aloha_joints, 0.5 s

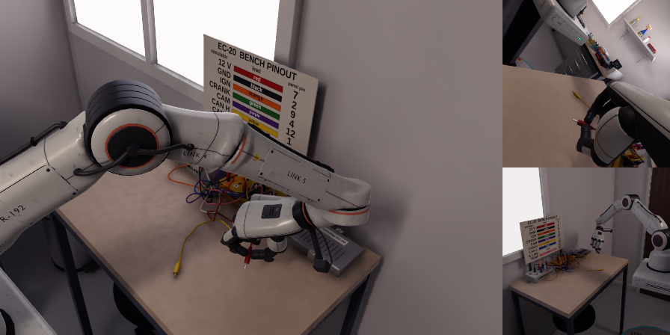R joints 30 52 72 -110 -115 54, 585 -166 80, 14 27 -95, -51 84 16, 0, tips 25 55 153, 26 80 156, 9 64 89, -14 61 79, -31 59 72. Torso joints 582. Base. Camera 57 -570 778, 65 51 -57, 65 -76 6
[0.532, 0.906, 1.256, -1.918, -2.013, 0.938, 0.00, 0.025, 0.055, 0.153, 0.026, 0.080, 0.156, 0.009, 0.064, 0.089, -0.014, 0.061, 0.079, -0.031, 0.059, 0.072, 0.582, 0.000, 0.000, 0.000]

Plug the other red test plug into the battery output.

[0.661, 0.816, 1.617, -1.511, -1.865, 0.585, 0.00, 0.029, 0.077, 0.141, 0.030, 0.059, 0.142, 0.009, 0.064, 0.089, -0.014, 0.061, 0.078, -0.030, 0.059, 0.073, 0.582, 0.000, 0.000, 0.000]
